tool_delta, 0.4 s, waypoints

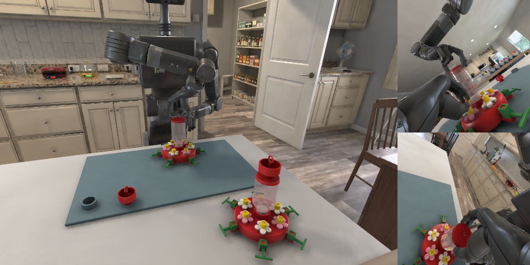R -77 285 795, 0 100 0, -94 0 33, 56, tips 14 12 124, 24 82 126, 6 82 126, -10 41 66, -21 39 59. L -61 382 842, 1 56 -83, -1 83 56, 1, tips 15 -41 123, 24 -56 125, 6 -56 125, -10 -40 66, -21 -39 59. Base. Camera 462, 1 39 92, 100 -2 0

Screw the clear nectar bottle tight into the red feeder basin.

R500499503501500554481t502528495i499484498m500486496r500500497l501500497 L499507505498500501532t497532504i500501500m500500500r500500499l500500500 B500500500
